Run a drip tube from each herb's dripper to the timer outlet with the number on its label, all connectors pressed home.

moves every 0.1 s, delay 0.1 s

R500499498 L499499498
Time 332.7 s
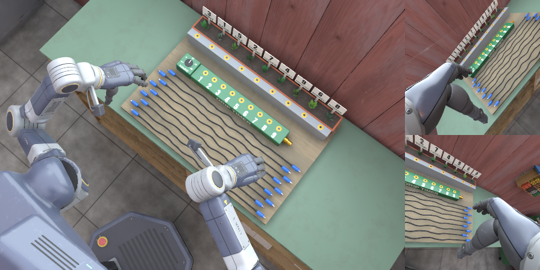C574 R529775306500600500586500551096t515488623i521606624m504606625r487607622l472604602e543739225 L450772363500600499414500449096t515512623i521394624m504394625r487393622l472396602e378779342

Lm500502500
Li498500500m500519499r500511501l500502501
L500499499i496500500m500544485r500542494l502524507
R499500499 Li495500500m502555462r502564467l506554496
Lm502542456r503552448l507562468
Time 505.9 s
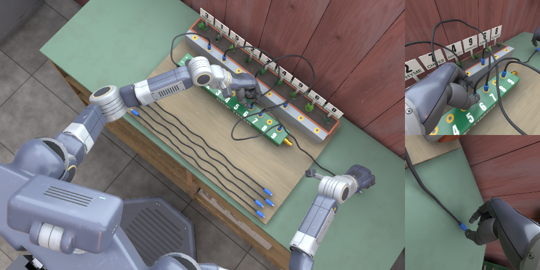C574 R633830304543585470558500582006t515531624i516562626m506543574r490540566l479539560e560777229 L547817372533585458414508449006t515468624i516438625m506456574r490460566l478461559e432793361

R512499494492497489500
R508500496495498493500
R504500497497499496500
hold
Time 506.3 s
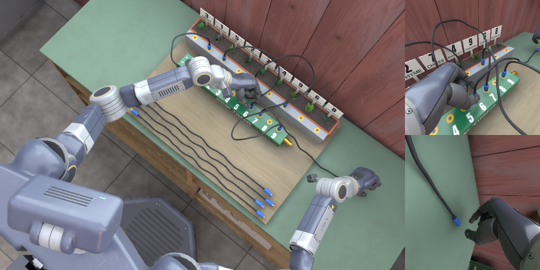C574 R639830302555575463555500584006t515531624i516562626m506543574r490540566l479539560e561776230 L547817372533585458414508449006t515468624i516439625m506456574r490460566l478461559e432793361

R499499500500500499500
hold
hold
R494501502498501497500t500503499i500497499
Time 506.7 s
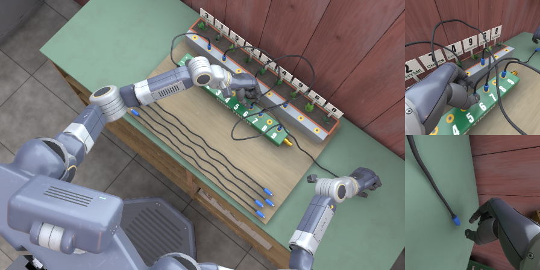C574 R640830302557574463555500584006t515531624i516562626m506543574r490540566l479539560e561776230 L547817372533585458414508449006t515468624i516439625m506456574r490460566l478461559e432793361

R488504504496501495500t501507498i501493498m500500498r500500499l500500499 Lm500501501
R482507508494502492500t500503499i500498499m500501500r500500501l501500500
R481509509493502490500t500505499i500496499m500500499r500500499l500500499
R484510508494502491500t501507498i501494498m500500497r500500497l501500497
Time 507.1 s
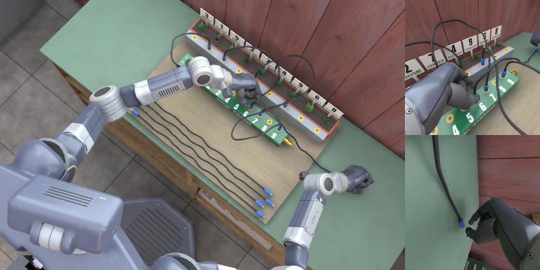C574 R635833304562566457556500583000t515536623i516558624m506544573r490540566l479539559e560778232 L547817372533585458414508449005t515468624i516439625m506457575r490460566l478461559e432793361

R489509505496501494500t501508498i501493498r500500497
R494508502i501495498m500500497r500500497
R497508499t500492503i499508503m500500502r500500502l500500502
R498507499500500500500t501490503i498509503m500499503r500500502
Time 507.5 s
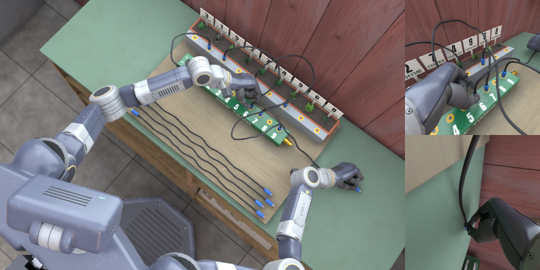C574 R631835306567558453557500582000t514540622i517555623m506543570r490540562l479539556e559782236 L546817372533585458414508449005t515468624i516439625m506457575r490460566l478461559e432793361

Rt502497501i499503501m500500503r500500503 Lm500499500
Rt503509498i501492498m500500499r500501500l500500499
Rt501512497i501491497m500500497r500500497l500500497
Ri502490497
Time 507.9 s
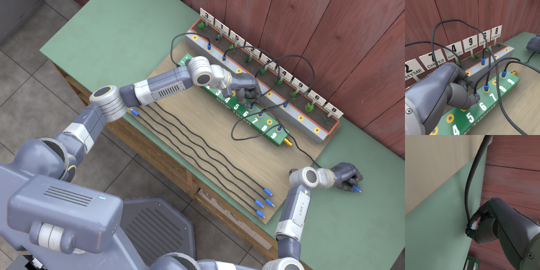C574 R631837306567558453557500582001t515536624i516560625m506543572r490541565l479539558e558783237 L547817372533585458414508449006t515468624i516439625m506456574r490460566l478461559e432793361

Rt501510497i502489496m500500497r500500497l501501498
Rt501510497m500500497r500500497l501501498
Rm500500497l501501498 Lm500501500
R499499498t502514495i503486495m500500497r500500497l500500498
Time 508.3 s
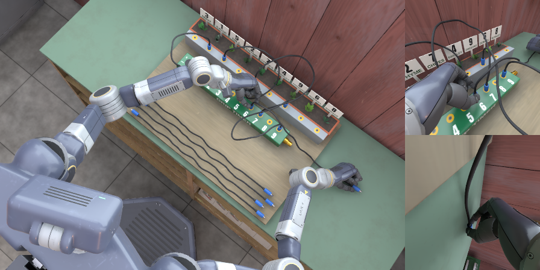C574 R631837306567558454557500582000t515536624i516559625m506543569r490540561l479540555e558783237 L547817372533585458414508449006t515468624i516439625m506456574r490460566l478461559e432793361

R499498498t502515495i503485495m500500497l500500498
R498494500501501502500t502516494i503484494m500500497r500501498l500500498e503493502
R497488502502501503500i502483494m500500497l500501498
R496480505504500505500t501510497i500488496m500501498r499501498
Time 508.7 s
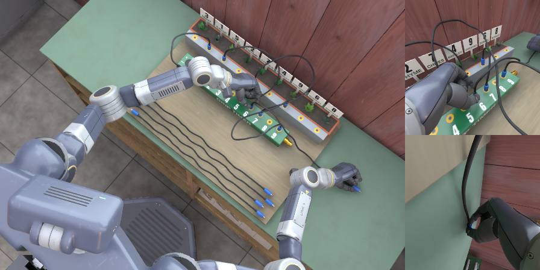C574 R631835306565560454558500581000t515537624i517559625m506543565r491541558l479540552e559781236 L547817372533585458414508449005t515468624i516439625m506457574r490460566l478461559e432793361

R494473507507500508500t501506499i500493498
R492469508509501511500m500501499r499501499
R491466511510502513500t501507498m500501500r500502500
R489465513511501514500
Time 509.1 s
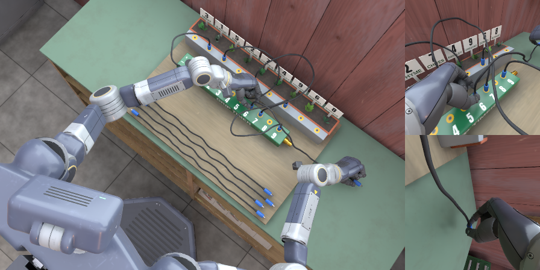C574 R628824310556573460559499581001t515536625i516559625m506545563r490542556l478541551e560777234 L547817372533585458414508449005t515468624i516439625m506457574r490460566l478461559e432793361

R487466515512501514500e504486503
R487469516512502514500e504485506
R485472517512502515500
R483476519512501515500
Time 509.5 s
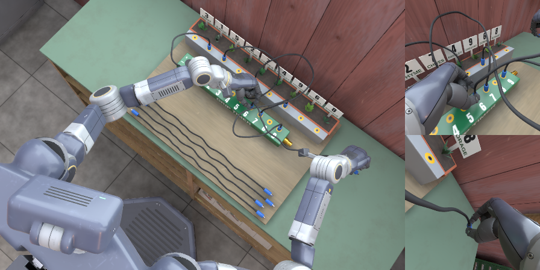C574 R622811317537589474561498579001t515536624i516559625m506545563r490543557l478541551e562771235 L547817372533585458414508449005t515468624i516439625m506457574r490460566l478461559e432793361

R482479522512501514500 Lm500499500
R481480522512501514500
R480480522512501515500
R480482522511502515500
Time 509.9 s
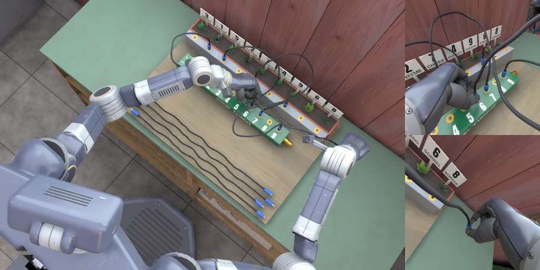C574 R614802328515598491563497578001t515536624i516559625m506545563r490543557l478541551e563769239 L547817372533585458414508449006t515468624i516439625m506456574r490460566l478461559e432793361

R481484523511502514500e499498514 Lm500501500
R480488523512501514500e499500512
R479492524512501514500e498503512
R479496524512502514500 Lm500500501
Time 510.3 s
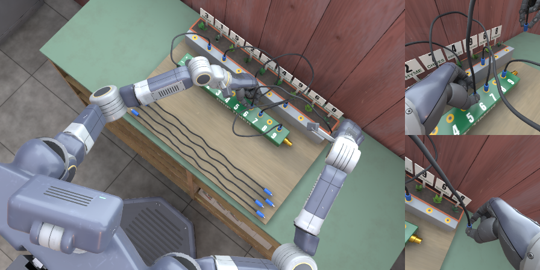C574 R604796339493599509565498576001t515536624i516559625m506545563r490543557l478541551e562768244 L547817372533585458414508449005t515468624i516439625m506456574r490460566l478461559e432793361

R478500525512502515500
R478505525512501515500
R478507525512501514500
R481511522511501512500
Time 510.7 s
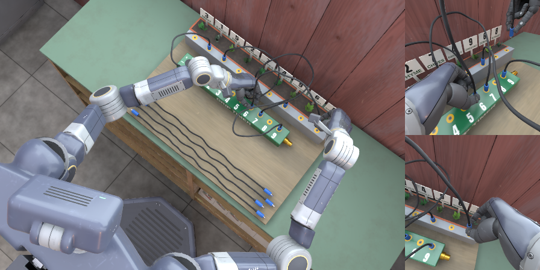C574 R594797351471592527567499574001t515536624i516559625m506545563r490543557l478541551e560773249 L547817372533585458414508449006t515468624i516439625m506456574r490460566l478461559e432793361

R484515517509501511500 Lm499501500
R489518512507501508500
R493519507505501505500
R496516503
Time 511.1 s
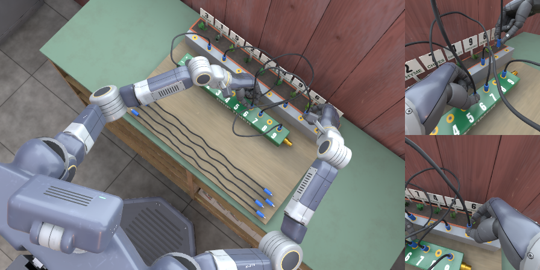C574 R588804358459583538568500573001t515536624i516559625m506545563r490543557l478541551e557782252 L547817372533585458414508449005t515468624i516439625m506457574r490460566l478461559e432793361

R498510500501500501500
R499505499e500500501 Lm500500501
Rt502507498e501498501
hold
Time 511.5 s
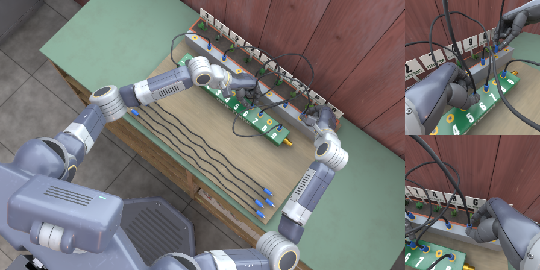C574 R588808359457581540568500573001t515536624i516559625m506545563r490543557l478541551e555785252 L547817372533585458414508449005t515468624i516439625m506457574r490460566l478461559e432793361

Lm501500500
hold
hold
R498501500499500498500
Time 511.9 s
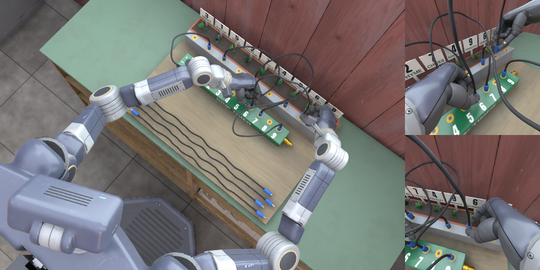C574 R588808359457581540568500573001t516536624i516559625m506545563r490543557l478541551e555785252 L547817372533585458414508449005t515468624i516439625m507456574r490460566l478461559e432793361

R498504500498500496500
R498505499498500497500
R499505499
R499504499 Lm499500500
